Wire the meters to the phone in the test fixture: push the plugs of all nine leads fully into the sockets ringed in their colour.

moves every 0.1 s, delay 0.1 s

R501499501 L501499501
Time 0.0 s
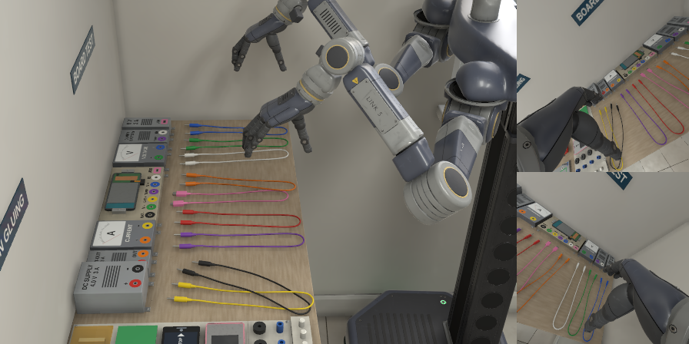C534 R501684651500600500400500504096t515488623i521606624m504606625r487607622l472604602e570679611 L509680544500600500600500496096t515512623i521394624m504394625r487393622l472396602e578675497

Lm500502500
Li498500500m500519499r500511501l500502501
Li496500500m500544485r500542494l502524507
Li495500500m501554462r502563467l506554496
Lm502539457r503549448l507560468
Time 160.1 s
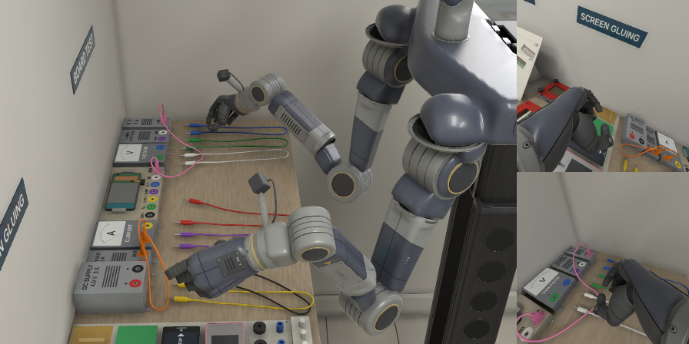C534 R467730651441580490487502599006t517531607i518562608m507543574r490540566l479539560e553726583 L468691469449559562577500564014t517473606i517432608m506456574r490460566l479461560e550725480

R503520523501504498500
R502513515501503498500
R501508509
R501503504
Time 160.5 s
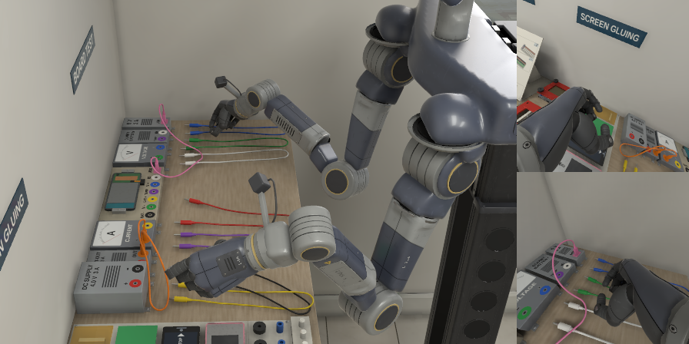C534 R467737658443582493491502600006t517531607i518562608m507543574r490540566l479539560e551726584 L468691469449559562577500564014t517473606i517432608m506456574r490460566l479461560e550725480

hold
hold
hold
R494506499500499496500
R486513499501497492500
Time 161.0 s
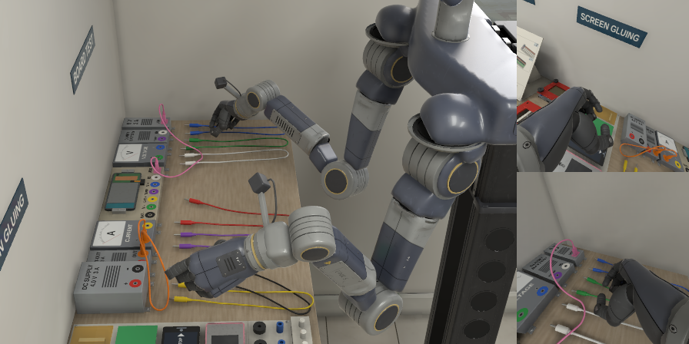C534 R467737659443582494491502600006t517531607i518562608m507543574r490540566l479539560e549725585 L468691469449559562577500564014t517473606i517432608m506456574r490460566l479461560e550725480

R478520498501496490500
R477523498501496489500
R484521498501497492500
R493518499501498496500
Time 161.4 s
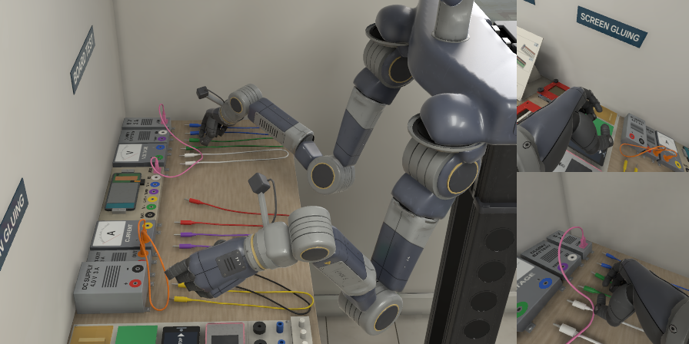C534 R459746658455589492486502599006t517531607i518562608m507543574r490540566l479539560e541722585 L468691469449559562577500564014t517473606i517432608m506456574r490460566l479461560e550725480

R495512500
R494508501
R493505501
R495503501
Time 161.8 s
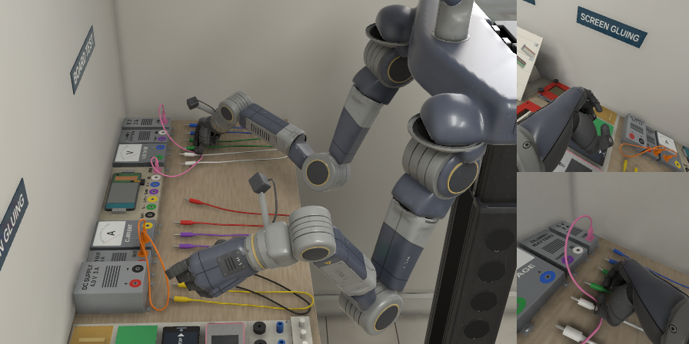C534 R455752658459591492484502599006t517531607i518562608m507543574r490540566l479539560e539721585 L468690469449559562577500564014t517473606i517432608m506456574r490460566l479461560e550725480

R497502501
hold
hold
hold
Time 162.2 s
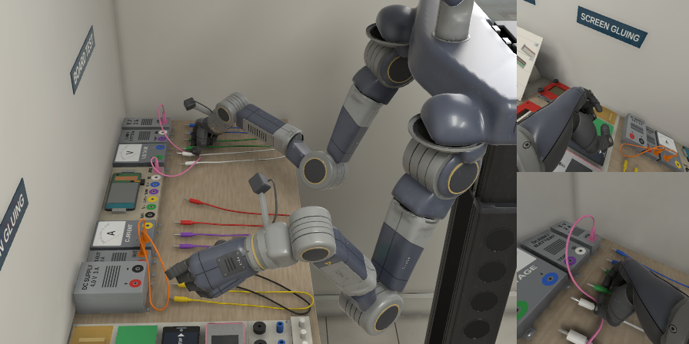C534 R454752659459591492484502599006t517531607i518562608m507543574r490540566l479539560e538721586 L468691469449559562577500564014t517473606i517432608m506456574r490460566l479461560e550725480

Rt500505500i500495500
hold
Ri500495500
Rt500501500i500497500
Rt501503497i501495497m500500499r500500499l500500499
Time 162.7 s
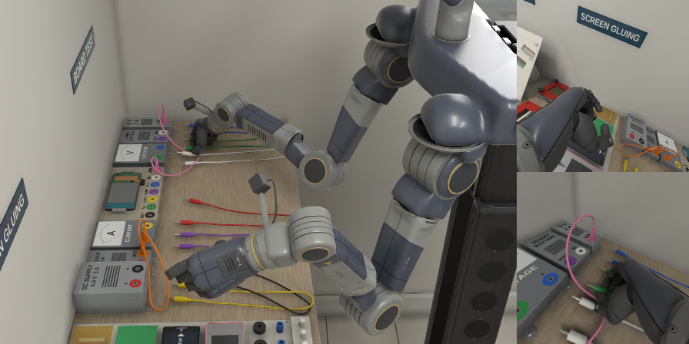C534 R454752659459591492484502599001t517534607i518558608m507543574r490540566l479539560e538721586 L468691469449559562577500564014t517473606i517432608m506456574r490460566l479461560e550725480

Rt501509494i502490494m500500497r500500497l501500497
Rt502514492i503487492m500500497
Rm500500497r500500497l501501497
R501498500m500500497r500500497
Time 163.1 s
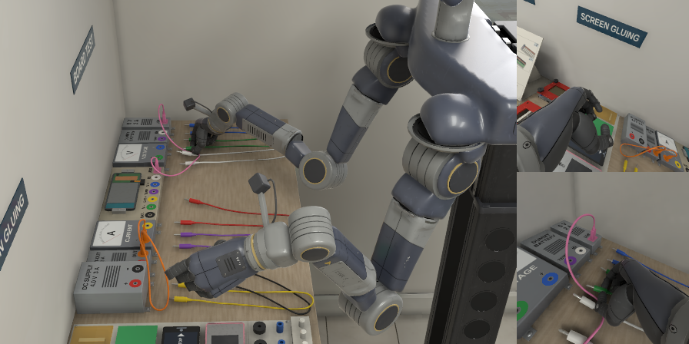C534 R454752659459591491484502599000t518535605i519556607m507543571r490540563l479539557e538721586 L468691469449559562577500564014t517473606i517432608m506456574r490460566l479461560e550725480

R501494500m500500497r500500497l500500498
R501490500t501512494i502489494m500500497r500500497l500500498
R501489500t501507497i502493497m500500497l500500498
R501490500t501506498i500494497m500500497r500501497l500501498
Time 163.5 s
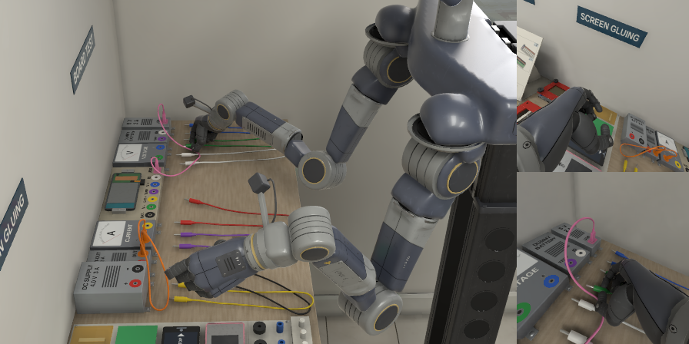C534 R454750659459591492485502599000t517535606i521556607m507544567r490540560l479540554e538720585 L468691469449559562577500564014t517473606i517432608m506456574r490460566l479461560e550725480

R501492500m500500497l500501498
R501494500
Rm500501498r500501499l500501499
hold
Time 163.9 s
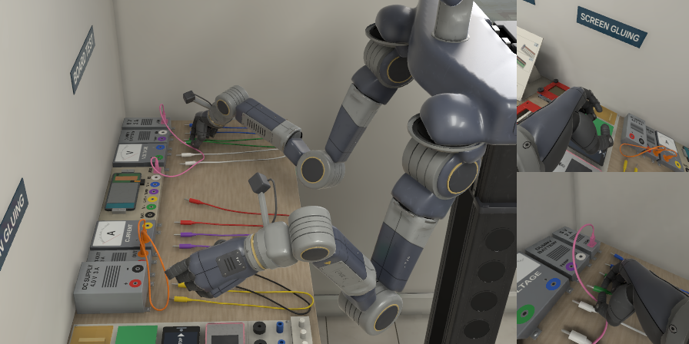C534 R454747658459591492485502599000t517535606i519556608m507544564r490541557l478541552e537720585 L468691469449559562577500564014t517473606i517432608m506456574r490460566l479461560e550725480

hold
R500488499501497497500r499501499
R498475497502493493500
R495464495504489489500
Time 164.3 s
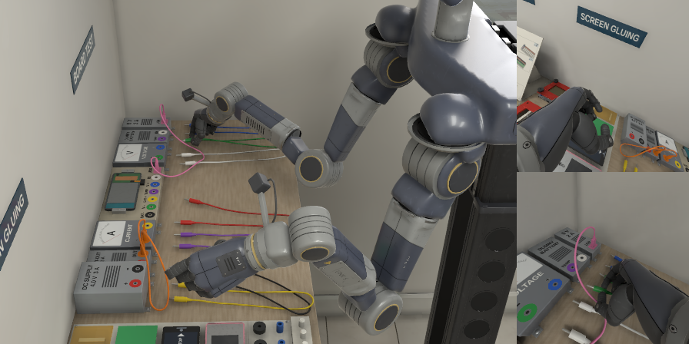C534 R454744658462592491481502598000t517535606i519556608m507545563r490542556l478542551e536719585 L468691469449559562577500564014t517473606i517432608m506456574r490460566l479461560e550725480

R493460493506485486500
R491466490509483485500e476482502
R490477489511482484500
R490485487511481484500
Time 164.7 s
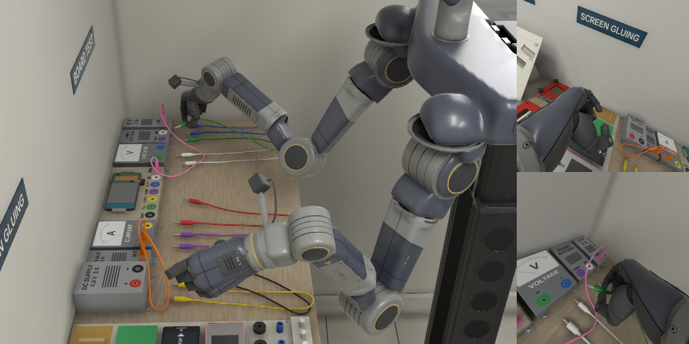C534 R451728654487599497456497590000t517535606i519556608m507545563r490542556l478542551e524711587 L468691469449559562577500564014t517473606i517432608m506456574r490460566l479461560e550725480

R491489488511481485500
R490492487512481485500
R491494487513482485500
R491496486514482487500
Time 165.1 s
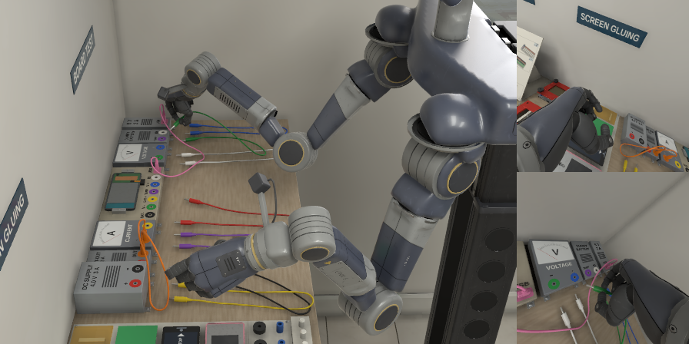C534 R447725650507599512434495575000t517535606i519556608m507545563r490542556l478542551e522709588 L468691469449559562577500564014t517473606i517432608m506456574r490460566l479461560e550725480

R491497486515481489500
R492497486516481490500
R493497485517481492500
R493497485518481493500
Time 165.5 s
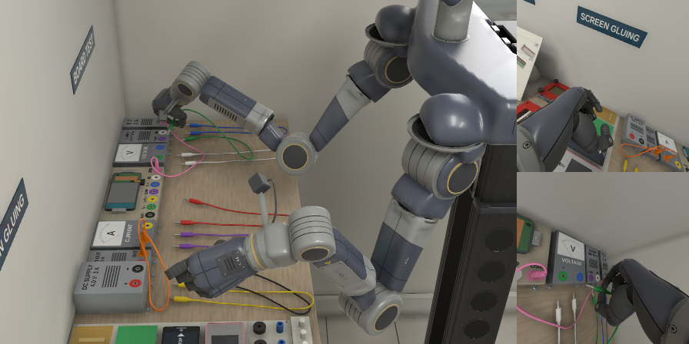C534 R443723645517591538415493553000t517535606i519556608m507545563r490542556l478542551e523710587 L468691469449559562577500564014t517473606i517432608m506456574r490460566l479461560e550725480

R493497486518482494500
R493498487518482497500
R494500488519481499500
R495502489519481499500
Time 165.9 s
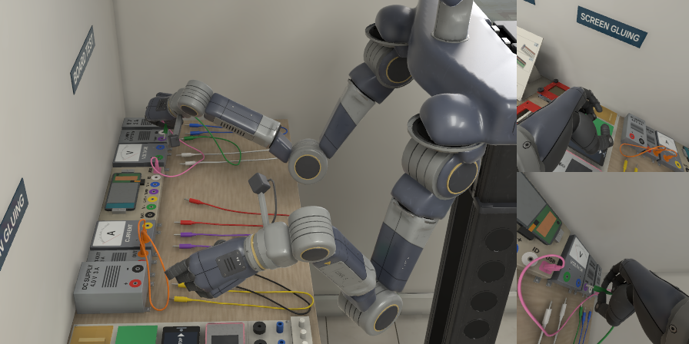C534 R439722639506572569403489520000t517535606i519556608m507545563r490542556l478542551e532717587 L468691469449559562577500564014t517473606i517432608m506456574r490460566l479461560e550725480

R494503491519482500500
R493508496519482501500
R493513500519482501500
R494514503516485502500t501508496i502492496r500501500
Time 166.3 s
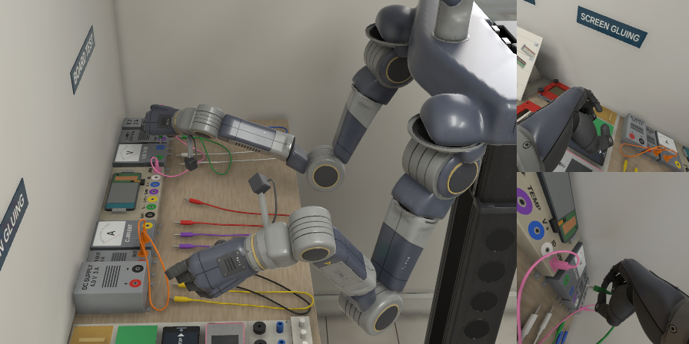C534 R436724637488553584401487493000t518535606i519556608m507545563r490542556l478542551e540722590 L468691469449559562577500564014t517473606i517432608m506456574r490460566l479461560e550725480

R495513504511488503500t501507497i501494497m500501500
R498509503506492502500
R500504501503496501500
R500501501501499501500
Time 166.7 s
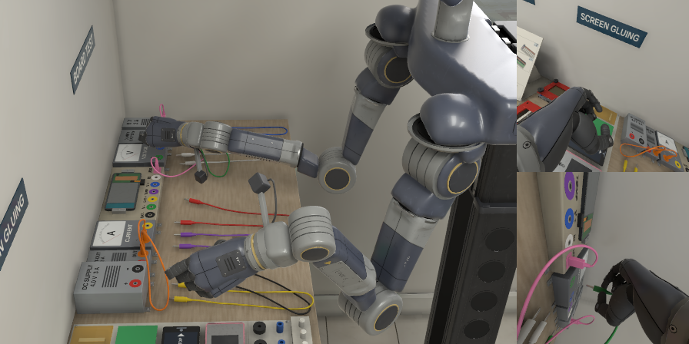C534 R433728638473539588404487476001t517535606i519556608m507545563r490543556l478542551e547726593 L468691469449559562577500564014t517473606i517432608m506456574r490460566l479461560e550725480

hold
hold
hold
hold
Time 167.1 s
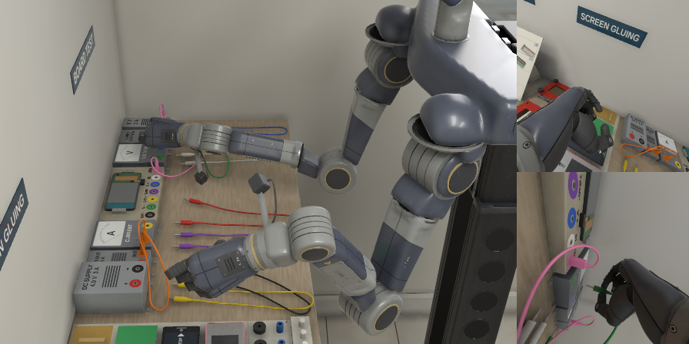C534 R433728639472539588404487476001t517535606i519556608m507545563r490543556l478542551e548726593 L468691469449559562577500564014t517473606i517432608m506456574r490460566l479461560e550725480

hold
hold
R501499500
hold
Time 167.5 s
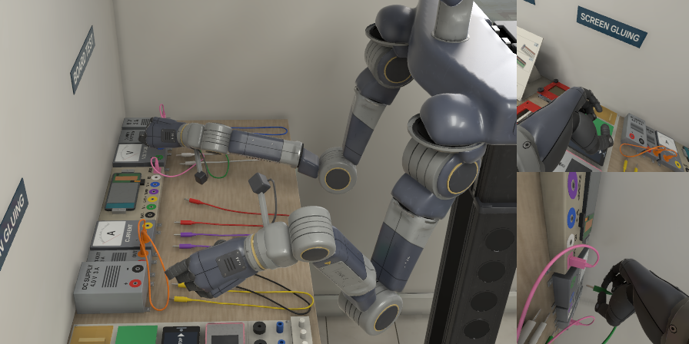C534 R433728639472539588404486476001t517535606i519556608m507545563r490543556l478542551e548726593 L468691469449559562577500564014t517473606i517432608m506456574r490460566l479461560e550725480

R501502500501500499500
R501507499502500498500
R501510498503500498500
R501510499503500498500
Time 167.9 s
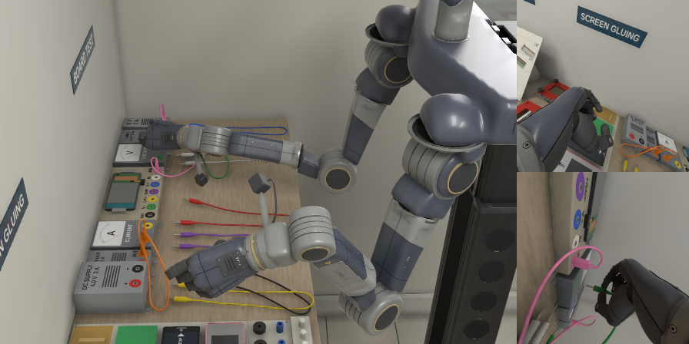C534 R433731638473537589404489476001t517535606i519556608m507545563r490543556l478542551e548726593 L468691469449559562577500564014t517473606i517432608m506456574r490460566l479461560e550725480

R501509499503500498500
R501506500
R501505500501500499500
R501504501
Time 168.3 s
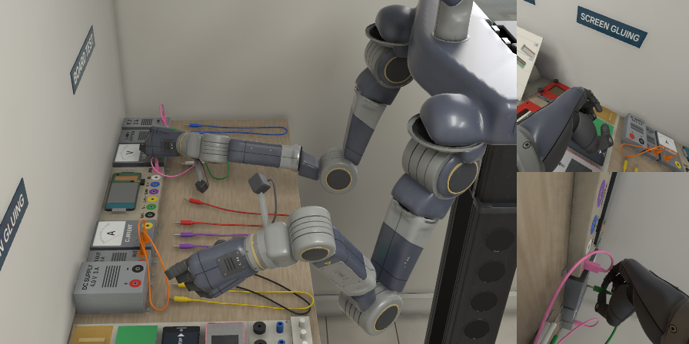C534 R433734638474535590403492475001t517535606i519556608m507545563r490543556l478542551e548726593 L468691469449559562577500564014t517473606i517432608m506456574r490460566l479461560e550725480

R501503500
R503502498
R502502499
R499501502
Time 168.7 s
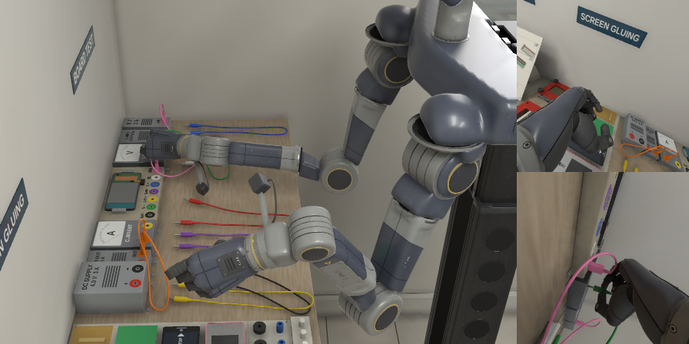C534 R433735637474535590403493475001t517535606i519556608m507545563r490543556l478542551e548726593 L468691469449559562577500564014t517473606i517432608m506456574r490460566l479461560e550725480

hold
R502501501
R502501499
R501502499
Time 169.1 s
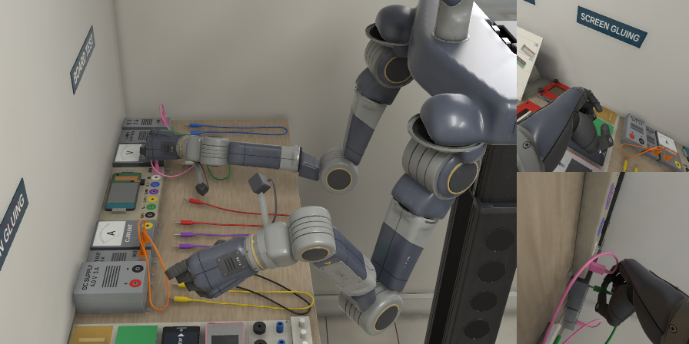C534 R433736638474535590403492475001t517535606i519556608m507545563r490543556l478542551e548726593 L468691469449559562577500564014t517473606i517432608m506456574r490460566l479461560e550725480

Ri501493496
Rt501508496
Rt502510495i502491495
Rt502511495i502490494
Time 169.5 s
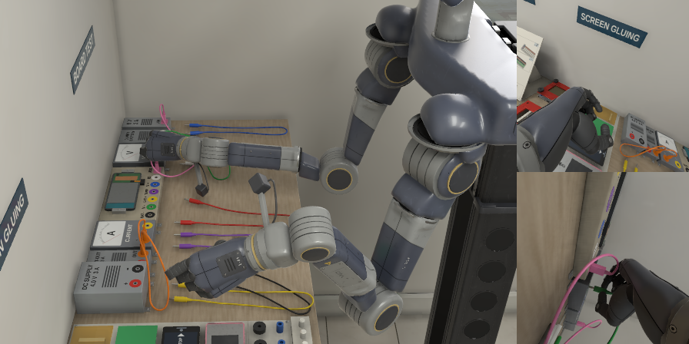C534 R433736637474535590403492475000t517535606i519556608m507545563r490543556l478542551e548726593 L468691469449559562577500564014t517473606i517432608m506456574r490460566l479461560e550725480

Rt502513494i502488493
R501501502498500500500t503519489i504482488
R501501501495500501500t504523485i504479484
R502503501495500501500t504523484i503477482
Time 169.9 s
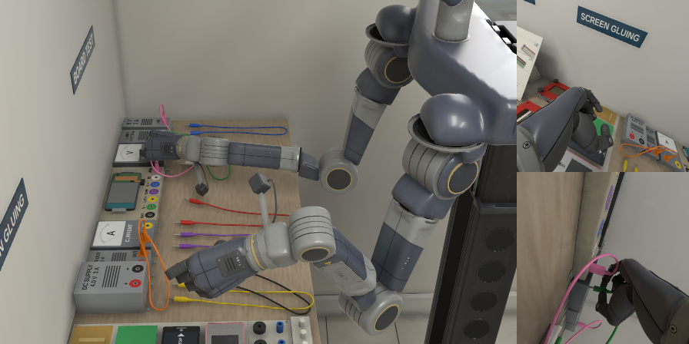C534 R432736638474537589403492475000t516536606i520556608m507545563r490543556l478542551e548726593 L468691469449559562577500564014t517473606i517432608m506456574r490460566l479461560e550725480

R502505501i505477482
R502508501
R501509501t505523484
R501509500
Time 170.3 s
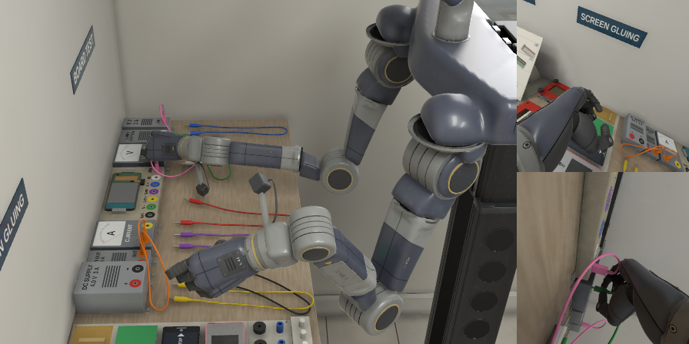C534 R433738638474539588404490476000t516536606i519556608m507545563r490543556l478542551e549726593 L468691469449559562577500564014t517473606i517432608m506456574r490460566l479461560e550725480

R502511501
R502513501
R502515501
R502515501
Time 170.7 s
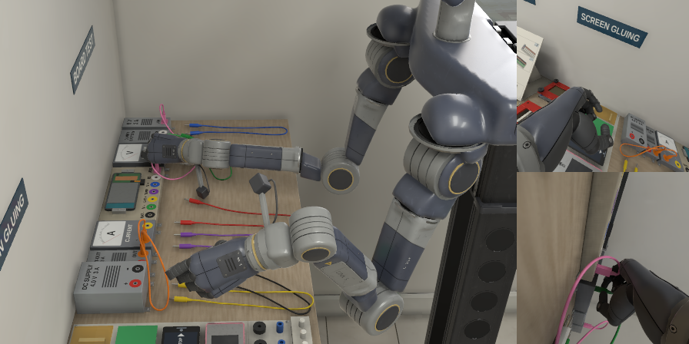C534 R433739638473539588404489475000t515537606i518556609m507545563r490543556l478542551e549726594 L468691468449559562577500564014t517473606i517432608m506456574r490460566l479461560e550725480

R503518501
R502518501
hold
R502511501
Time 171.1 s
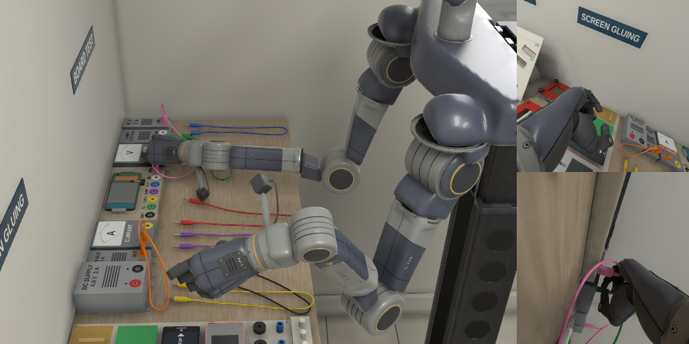C534 R433740638473539588404488475000t513537605i518556609m507545563r490543556l478542551e549726594 L468691468449559562577500564014t517473606i517432608m506456574r490460566l479461560e550725480

R500504501
R500501501
R500501500
hold
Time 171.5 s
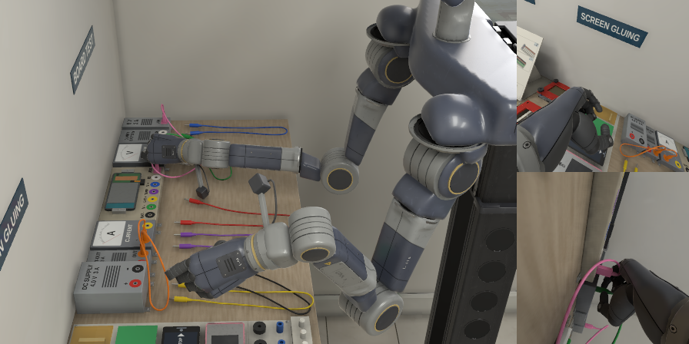C534 R433740638474540588404490476000t514537606i519556609m507545563r490543556l478542551e549726593 L468691469449559562577500564014t517473606i517432608m506456574r490460566l479461560e550725480

hold
Rt507524485
R500501500t506521487i505480484m500499501
R501499499t505509496i502492493m500499505r500499502l501498502
R502495494t504497501i500505498m500499508r500499505l501498506
R504491487t503492501i499509499m499501507r500498508
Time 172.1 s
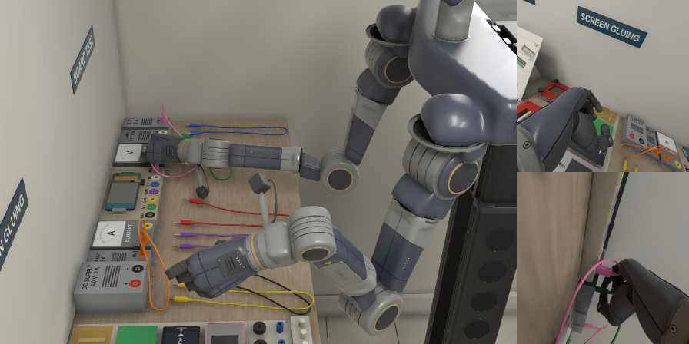C534 R433740637474540588403490476000t515536606i519556609m507544566r490542558l479540553e549726593 L468691469449559562577500564014t517473606i517432608m506456574r490460566l479461560e550725480

R505482484t502491501i499509499m499500506
R505477488t500494500i499505500m500499504r500498503l500500502
R503481494t500499499r500500502l500500502
R502489498t500501500
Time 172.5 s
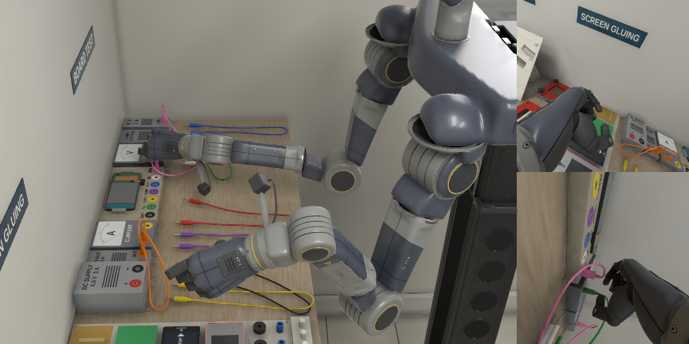C534 R434732632473539588404490475012t518528607i518565607m506544574r490540565l479539558e550727592 L468691468449559562577500564014t517473606i517432608m506456574r490460566l479461560e550725480

R501495500e498499496
R501498500
hold
hold
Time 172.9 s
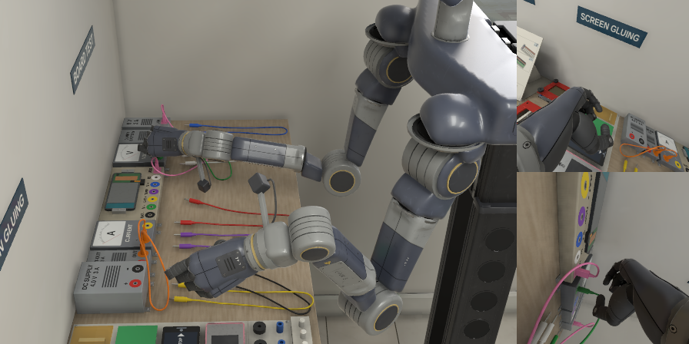C534 R435730631474539588404490475010t518529607i518565607m506543574r490541566l478540559e549726591 L468691469449559562577500564014t517473606i517432608m506456574r490460566l479461560e550725480

R506492504496505499500t499503500i500497501
R510484507492511498500t500505498i501496499m500500499r500500499
R512480510487515498500t500502499i500498500m499500500r500499500
R513481512484519499500t501505498i501494498m500500499r500500499
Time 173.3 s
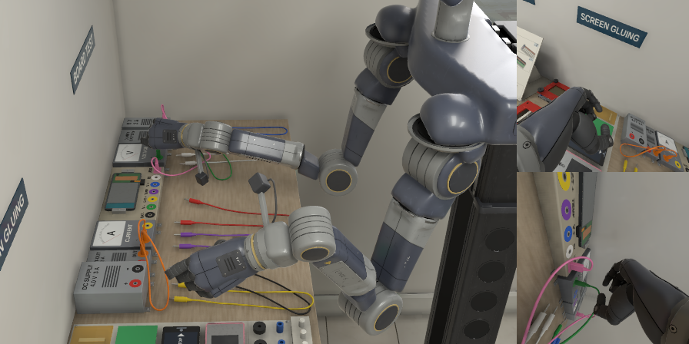C534 R438727633484547587401490487005t518532606i518563607m506543574r490540566l478540559e547725590 L468691469449559562577500564014t517473606i517432608m506456574r490460566l479461560e550725480

R512485513482521500500t500499501i500500501m500500501r500500501
R509490513482521501500t500503499i501496499m500500499r500500499l500500499
R508494514483521501500t499497501i499502501m500500501r500500501l500500501
R507496515483522502500
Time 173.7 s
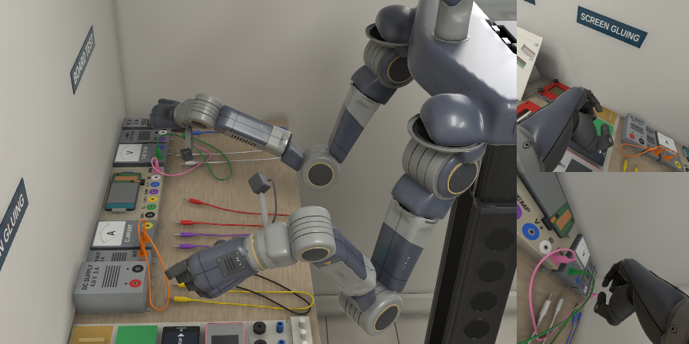C534 R443722638508568572402491520002t518534605i519560607m506543573r490540565l478539559e536720587 L468691469449559562577500564014t517473606i517432608m506456574r490460566l479461560e550725480

R507497515483522504500t500497501
R508497514483521506500i500501500
R508497514484521507500
R508498515485521508500
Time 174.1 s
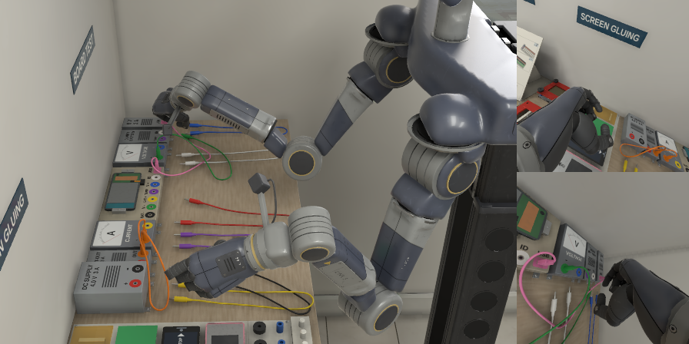C534 R446722643522585547415494552006t518531606i518562608m506543574r490540566l478539560e526713586 L468691469449559562577500564014t517473606i517432608m506456574r490460566l479461560e550725480

R509498515486521510500
R510498515487521511500
R510498514488521512500
R510499513489521513500e494494499
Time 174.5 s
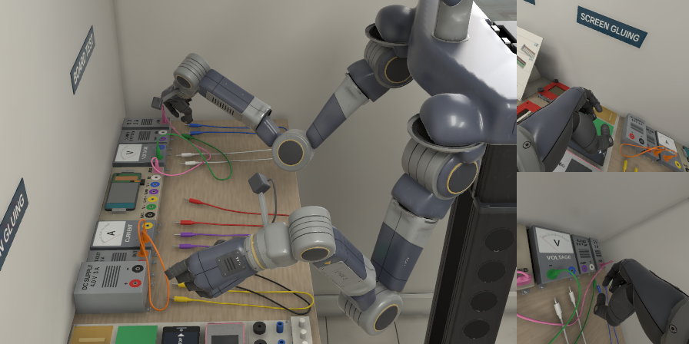C534 R450721649519596521437496577006t518531606i518562608m506543574r490540566l478539560e520708587 L468691469449559562577500564014t517473606i517432608m506456574r490460566l479461560e550725480

R510499514490521514500e496496498
R510499513491521515500
R511500513494521516500
R512501512496521517500
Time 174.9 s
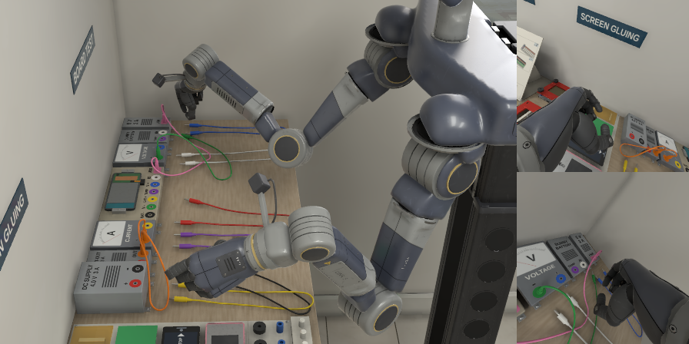C534 R453721654501600503466497594006t518531606i518562608m506543574r490540566l478539560e519706587 L468691469449559562577500564014t517473606i517432608m506456574r490460566l479461560e550725480

R512502512497521518500
R511504511497521518500
R511507512498521517500
R512510512498521517500
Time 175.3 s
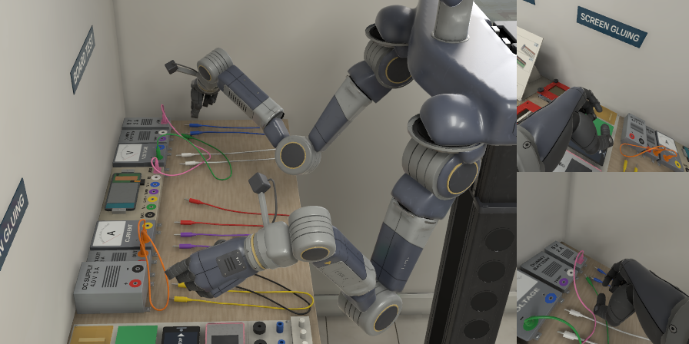C534 R457723659475597502498497600006t518531606i518562608m506543574r490540566l478539560e523710585 L468691469449559562577500564014t517473606i517432608m506456574r490460566l479461560e550725480

R512517512499521517500
R512523512500520517500
R511525511502517515500
R509523509503514512500
